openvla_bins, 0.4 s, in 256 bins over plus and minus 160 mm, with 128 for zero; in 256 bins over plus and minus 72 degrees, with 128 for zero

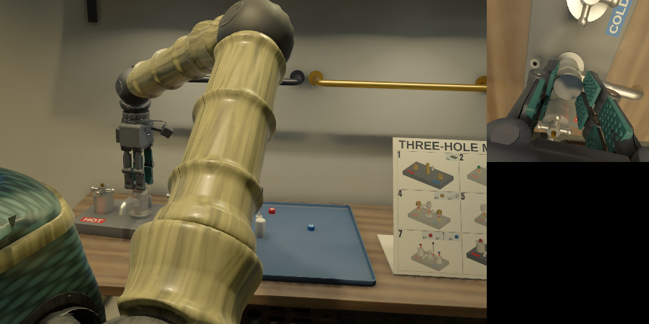R -258 43 1197, -3 95 31, -24 29 -92, 33. Base. Camera 536, 2 -95 -30

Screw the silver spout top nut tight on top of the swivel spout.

128 128 128 127 136 131 60 128 128 128
